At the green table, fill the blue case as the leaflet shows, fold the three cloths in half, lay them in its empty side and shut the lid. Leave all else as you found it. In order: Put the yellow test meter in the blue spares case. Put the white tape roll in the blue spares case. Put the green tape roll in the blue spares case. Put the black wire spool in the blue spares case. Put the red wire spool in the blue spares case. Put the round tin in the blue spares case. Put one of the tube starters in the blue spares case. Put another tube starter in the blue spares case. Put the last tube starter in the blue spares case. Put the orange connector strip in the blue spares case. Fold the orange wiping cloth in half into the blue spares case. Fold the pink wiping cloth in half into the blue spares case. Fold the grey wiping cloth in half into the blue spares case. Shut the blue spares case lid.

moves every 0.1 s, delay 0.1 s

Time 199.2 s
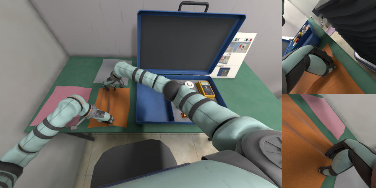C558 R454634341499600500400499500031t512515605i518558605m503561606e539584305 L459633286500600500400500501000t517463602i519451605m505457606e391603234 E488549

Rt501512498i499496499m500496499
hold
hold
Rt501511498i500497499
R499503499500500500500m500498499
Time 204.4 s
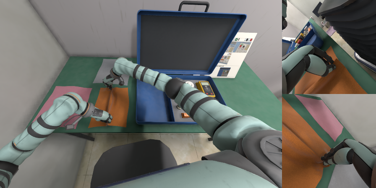C558 R455628341500600499400500501000t510536605i522539604m503547606e541581306 L458627285500600500400500501000t516464602i519451605m504457606e388599236 E488549

R504489499 L500489500
R504490500 L500490499
R503491500 L500491499
R503493499 L501493499
R502495499 L501495499
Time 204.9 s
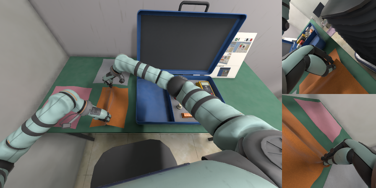C558 R456623341500600499400500501000t510536605i522539604m503547606e543580308 L458623285500600500400500501000t516464602i519451605m504457606e387596238 E488549

hold
hold
R502498499501500500500
hold
hold
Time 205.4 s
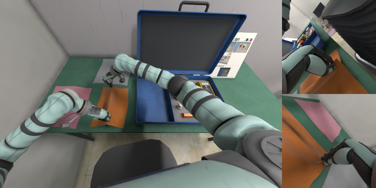C558 R456623341500600500400500501000t510536605i522539604m503547606e544580308 L458623285500600500400500501000t516464602i519451605m504457606e386596238 E488549

hold
R501497499 L501497499
R501494499 L500494499
R501490500 L500491499
R501487500 L500488499
R501484499 L500484499e498494505
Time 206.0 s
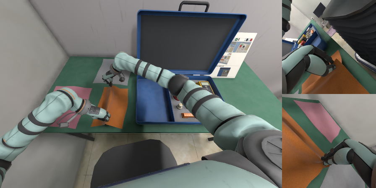C558 R456620341500600500400500501000t510536605i522539604m503547606e544578309 L458619285500600500400500501000t516464602i519451605m504457606e385594239 E488549

R501482499 L499482499e497493506
R501481499 L499482499
R501481500 L499482499
R501481500 L499482499
R501482499 L500482499
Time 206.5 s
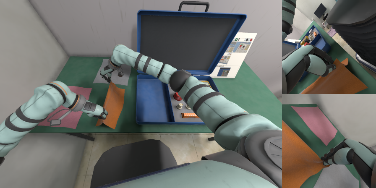C558 R456610341500600500400500501000t510536605i522539604m503547606e544574311 L457610285500600500400500501000t516464602i519451605m504457606e382588242 E488549

R501482499 L500482498
R502482500 L499482498
R501483500 L499484499
R501485500 L500486499t500478488
R501489500 L500490499
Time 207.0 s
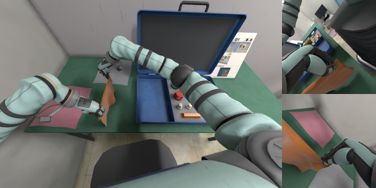C558 R456602342500600500400500501000t510536605i522539604m503547606e544569312 L456601285500600500400500501000t516464602i519451605m504457606e380582245 E488549

R501493499 L501494499
R502496499 L501497499
hold
hold
hold
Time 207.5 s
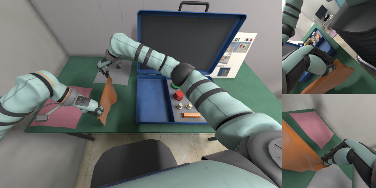C558 R456600341500600500400500501000t510536605i522539604m503547606e545568313 L456600285500600500400500501000t516464602i519451605m504457606e380581246 E488549

hold
hold
hold
hold
hold
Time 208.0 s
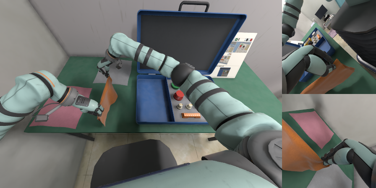C558 R456600341500600500400500501000t510536605i522539604m503547606e545568313 L456600285500600500400500501000t516464602i519451605m504457606e380581246 E488549

hold
hold
hold
hold
hold
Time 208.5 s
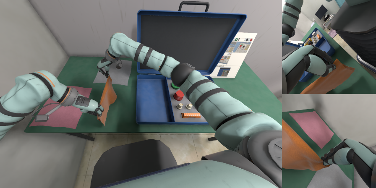C558 R456600341500600500400500501000t510536605i522539604m503547606e545568313 L456600285500600500400500501000t516464602i519451605m504457606e380581246 E488549

hold
hold
hold
hold
hold
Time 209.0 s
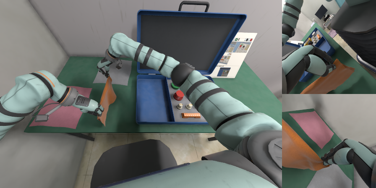C558 R456600341500600500400500501000t510536605i522539604m503547606e545568313 L456600285500600500400500501000t516464602i519451605m504457606e380581246 E488549

hold
hold
hold
hold
hold
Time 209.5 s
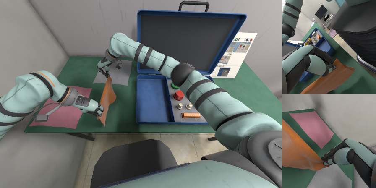C558 R456600341500600500400500501000t510536605i522539604m503547606e545568313 L456600285500600500400500501000t516464602i519451605m504457606e380581246 E488549

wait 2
R502496500 L502496499
R504494500 L504494499
R507490501 L507490500e504499509
R510486502 L510486501
R514484503 L513484501
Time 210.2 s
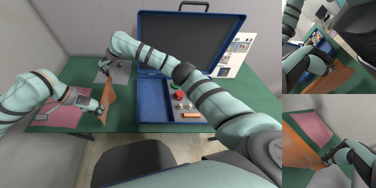C558 R458597342500600500400500501000t510536605i522539604m503547606e547567313 L458597286500600500400500501000t516464602i519451605m504457606e381580249 E488549

R517482503 L517483502
R521483504500500499500 L521483503
R524485505 L523485504
R527488505 L526489504
R529492506 L529492504e521500526
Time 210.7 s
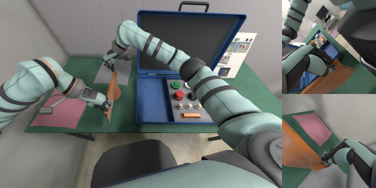C558 R468589344500600500400500501000t510536605i522539604m503547606e556563315 L468589288500600500400500501000t516464602i519451605m504457606e387575262 E488549

R531495506 L531495505e524503526
R533497506 L533497505e526503524
R533497506 L534498505e527502523
R533497506 L533498505e528501521
R533498507 L533498505e528501519
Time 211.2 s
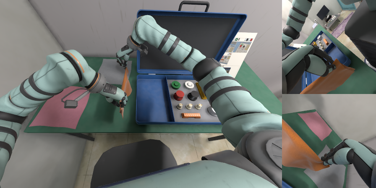C558 R485588348500600500400500501000t510536605i522539604m503547606e570564314 L485588291500600500400500501000t516464602i519451605m504457606e401575276 E488549

R533498507 L533498505e529500518
R533498506 L533499505e529501516
R533498506 L533498505e530501514
R533498506 L532498504e529500513
R532498505 L531499503e529500511
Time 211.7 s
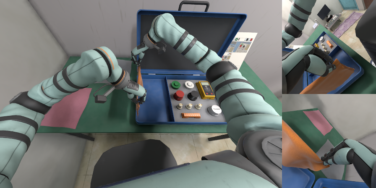C558 R503587352500600500400500501000t510536605i522539604m503547606e582564310 L503588295500600499400500501000t516464602i519451605m504457606e417574285 E488549

R531499504 L531499503e528500509
R530498503 L530499502e528499507
R530499502 L529499500e527499506
R529498501 L528499500e527499505
R528499500 L528500499
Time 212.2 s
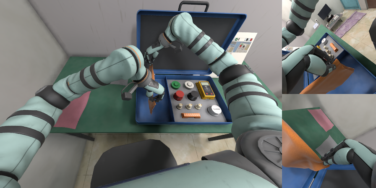C558 R520587354500600500400500501000t510536605i522539604m503547606e593563306 L519588297499600500400499501000t516464602i519451605m504457606e432573289 E488549

R527499499 L527499498e522493505
R526499499 L526499498e519487506
R525499499 L525499498
R521499499 L521499498
R517499499 L516499498
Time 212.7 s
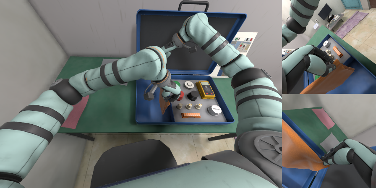C558 R534588353500600500400500501000t510536605i522539604m503547606e601562300 L534588297499600500400499501000t516464602i519451605m504457606e444568291 E488549

R511498500 L511499498
R506498500 L506499498
L502499498
R500498499
hold
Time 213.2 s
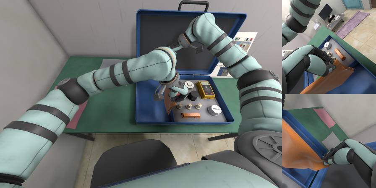C558 R539588354501600500400501501000t510536605i522539604m503547606e603562299 L538588297500600500400500501000t516464602i519451605m504457606e447568291 E488549

hold
R500499499
hold
hold
hold
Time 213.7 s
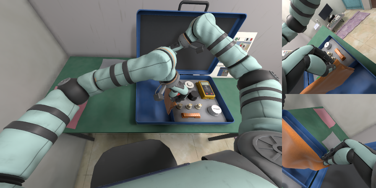C558 R539588354501600500400501501000t510536605i522539604m503547606e603562299 L538588297500600500400500501000t516464602i519451605m504457606e447568291 E488549

hold
hold
R499498499
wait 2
R498500499 L499500498
R498502499 L498501498
R496504499 L496504498
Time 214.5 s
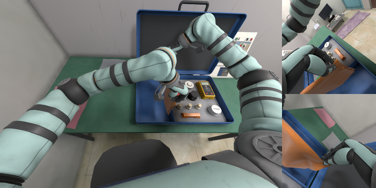C558 R539588354501600500400501501000t510536605i522539604m503547606e603562299 L538589297500600500400500501000t516464602i519451605m504457606e446568291 E488549

R495507498 L495507497
R494510498500499501500 L494509497
R494511498 L494510497
R497512498500500500500 L496512498
R499513499 L498513498
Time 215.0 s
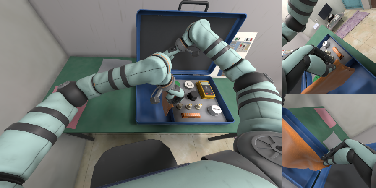C558 R536594353500600500400500500000t510536605i522539604m503547606e602566299 L536594296500600500400500501000t516464602i519451605m504457606e444572290 E488549

R500513499 L500513498
R501513499 L502513499
R503513499 L503513499
R503513499 L502513498
R500512499 L500512498
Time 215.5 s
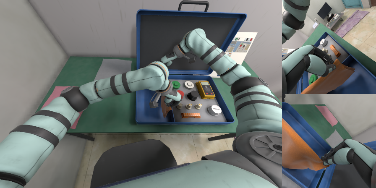C558 R538602353500600500400500501000t510536605i522539604m503547606e602571297 L537602296500600500400500501000t516464602i519451605m504457606e444577288 E488549

R497510499 L497512498
R493510499 L494511498e496512494
R491510499 L491510498
R490509499 L489510498
R489508499 L488510499
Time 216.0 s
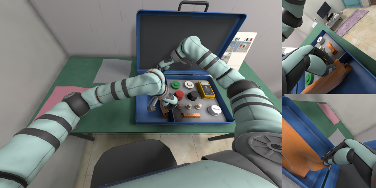C558 R535609353500600500400500500000t510536605i522539604m503547606e600574297 L534609296500600500400500501000t516464602i519451605m504457606e441583285 E488549

R489508499 L489509499
R489509499 L489510498
R489509499 L489510498
R488509499 L489509498
R489508499 L488509499
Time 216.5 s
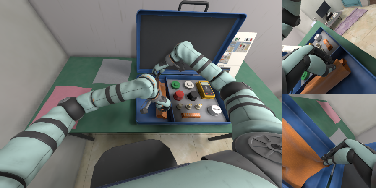C558 R529615353500600500400500500000t510536605i522539604m503547606e596578298 L529615296500600500400500501000t516464602i519451605m504457606e435587282 E488549

R489508499 L488509499
R489508499 L489509498
R489509499 L489508498
R488509499 L489508499
R488508499 L488509499
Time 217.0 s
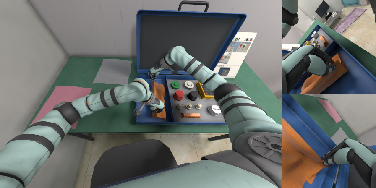C558 R523621353500600500400500500000t510536605i522539604m503547606e591582299 L523620296500600500400500501000t516464602i519451605m504457606e430590279 E488549

R489508499 L488509498
R489508499 L488508498
R488508499 L488508499
R488507499 L488508499
R488507499 L488508499
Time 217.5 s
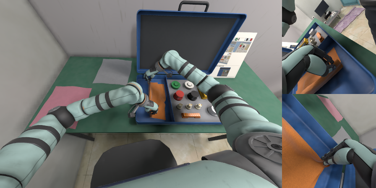C558 R517626353500600500400500500000t510536605i522539604m503547606e586585300 L516626297500600500400500501000t516464602i519451605m504457606e424593276 E488549

R488507499 L488508499
R489506499 L489506499
R491504499 L491505498
R493503499 L493503498
R496501499 L496501499e498504496
